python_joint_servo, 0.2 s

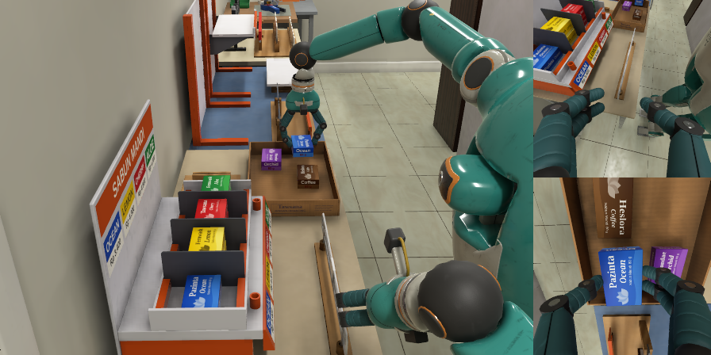R joints 43 101 -57 77 108 -68 -14, 360 -643 81, -1 0 -100, 100 2 -1, 51, tips 0 -34 145, 12 34 146, -12 34 147. L joints 19 63 6 137 -78 74 -117, 319 165 203, 13 -74 -66, -98 -17 1, 49, tips 0 34 146, 12 -33 147, -12 -33 147. Torso joints 469. Base. Camera 462 712 683, 0 -88 -47, -100 1 -1
right.servo_j([0.756, 1.770, -0.990, 1.349, 1.894, -1.186, -0.240])
right.gripper.move(0.051)
right.move_thumb(0.000, -0.034, 0.145)
right.move_index(0.012, 0.034, 0.146)
right.move_middle(-0.012, 0.034, 0.147)
left.servo_j([0.332, 1.106, 0.096, 2.397, -1.355, 1.296, -2.040])
left.gripper.move(0.049)
left.move_thumb(0.000, 0.034, 0.146)
left.move_index(0.012, -0.033, 0.147)
left.move_middle(-0.012, -0.033, 0.147)
torso.move(0.469)
base.move(0.000, 0.000, 0.000)

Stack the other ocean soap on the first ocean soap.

right.servo_j([0.798, 1.804, -0.947, 1.462, 1.870, -1.242, -0.279])
right.gripper.move(0.036)
right.move_thumb(0.000, -0.025, 0.143)
right.move_index(0.012, 0.026, 0.145)
right.move_middle(-0.012, 0.027, 0.145)
left.gripper.move(0.050)
left.move_thumb(0.000, 0.035, 0.146)
